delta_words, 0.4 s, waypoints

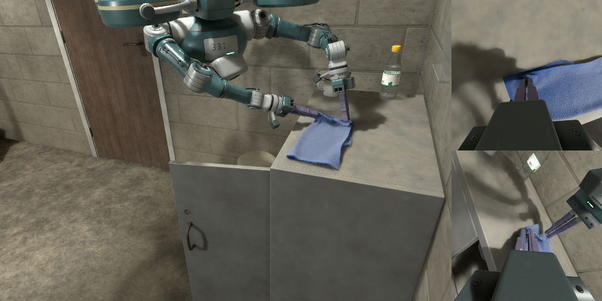R 291 497 1120, 94 34 9, 31 -70 -65, 4. L 389 488 1053, 16 95 -28, -55 -15 -82, 4. Camera 1435, -3 49 87, 100 7 0

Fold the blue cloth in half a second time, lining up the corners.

R right 0 tipaway 0 close 4 L right 3 down 3 away 1 ccw 1 open 2
